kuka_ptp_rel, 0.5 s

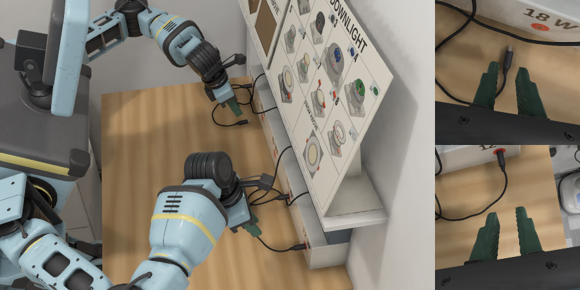R joints 135 56 -89 118 -99 86 -118, 531 -256 144, 42 0 -91, 0 -100 0, 22. L joints 123 46 -91 109 69 -81 69, 581 219 63, 42 4 -91, 9 -100 0, 22. Torso joints 355. Camera 375 -942 1067, 9 71 -70, 99 -16 -3

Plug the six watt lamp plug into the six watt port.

L: PTP_REL {A1 -3.90, A2 -1.13, A3 -1.15, A4 -2.72, A5 -3.71, A6 3.32, A7 -0.28}
